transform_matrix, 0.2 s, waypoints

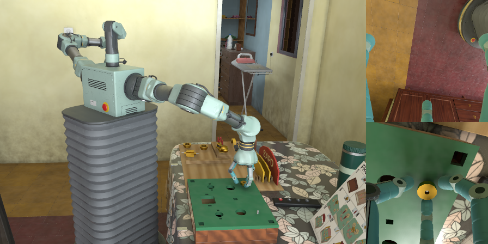R 171 -666 97, 0 0 -100, 48 -88 0, 35, tips 0 -29 146, 23 13 146, -19 11 146. L 361 502 338, 0 0 -100, 0 -100 0, 142, tips 0 82 147, 71 -41 147, -71 -41 147. Base. Camera -887 -1297 737, 70 65 -30, 68 -73 1
right matrix: 0.878 0.479 0.002 0.171 0.479 -0.878 0.002 -0.666 0.003 -0.001 -1.000 0.097; gripper: 0.035; thumb: 0.000 -0.029 0.146; index: 0.023 0.013 0.146; middle: -0.019 0.011 0.146
left matrix: 1.000 0.002 -0.001 0.361 0.002 -1.000 -0.001 0.502 -0.001 0.001 -1.000 0.338; gripper: 0.142; thumb: 0.000 0.082 0.147; index: 0.071 -0.041 0.147; middle: -0.071 -0.041 0.147
base: 0.000 0.000 0.000

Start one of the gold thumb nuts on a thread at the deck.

right matrix: 0.884 0.468 0.002 0.171 0.468 -0.884 0.002 -0.666 0.003 -0.001 -1.000 0.097; gripper: 0.038; thumb: 0.000 -0.024 0.147; index: 0.020 0.011 0.147; middle: -0.021 0.012 0.146
left matrix: 1.000 0.001 0.000 0.361 0.001 -1.000 -0.002 0.502 0.000 0.002 -1.000 0.338
base: 0.000 0.000 -0.001
